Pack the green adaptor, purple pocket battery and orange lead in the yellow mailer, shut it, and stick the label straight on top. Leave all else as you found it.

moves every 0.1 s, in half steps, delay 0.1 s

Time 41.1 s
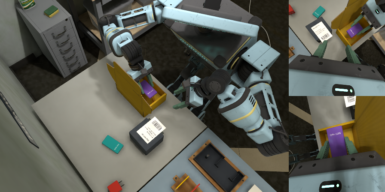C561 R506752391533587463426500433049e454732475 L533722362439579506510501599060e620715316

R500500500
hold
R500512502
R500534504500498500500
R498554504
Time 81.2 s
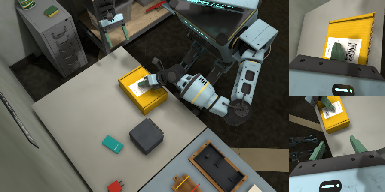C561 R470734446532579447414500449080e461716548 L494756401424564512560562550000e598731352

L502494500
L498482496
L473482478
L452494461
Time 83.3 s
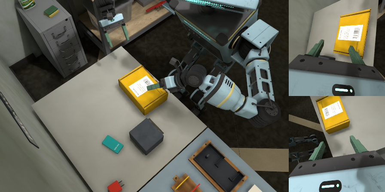C561 R471734446532579447414500449080e461716548 L513734385424564512560562550079e621720347

hold
hold
hold
hold
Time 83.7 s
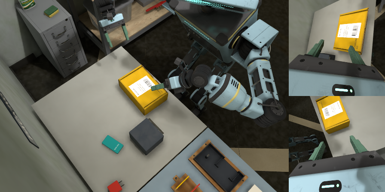C561 R470734446532579447414500449080e461716548 L516732383424564512560562550079e625720347

hold
hold
hold
hold
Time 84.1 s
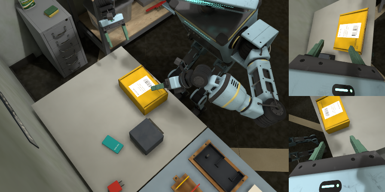C561 R470734446532579447414500449080e461716548 L516732383424564512560562550079e625720347

hold
hold
hold
hold
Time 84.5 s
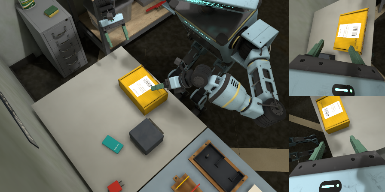C561 R470734446532579447414500449080e461716548 L516732383424564512560562550079e625720347

done
